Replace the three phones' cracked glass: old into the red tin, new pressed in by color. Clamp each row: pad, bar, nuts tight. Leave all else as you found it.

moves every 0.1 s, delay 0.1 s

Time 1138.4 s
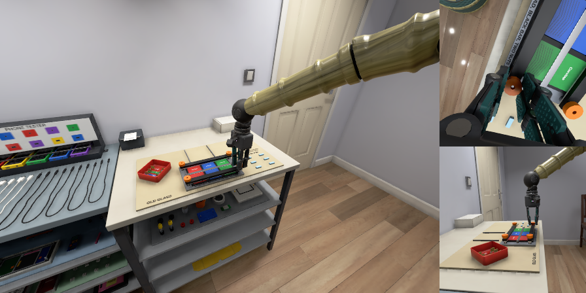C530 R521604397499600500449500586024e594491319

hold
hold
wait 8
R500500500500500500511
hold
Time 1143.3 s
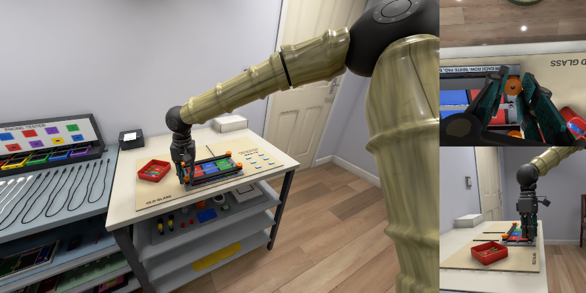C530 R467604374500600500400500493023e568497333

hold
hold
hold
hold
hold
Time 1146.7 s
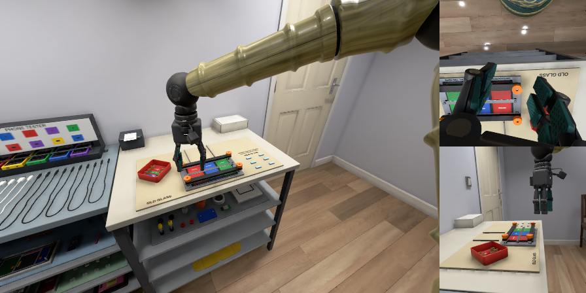C530 R475580362500600500400500492060e582487319

done
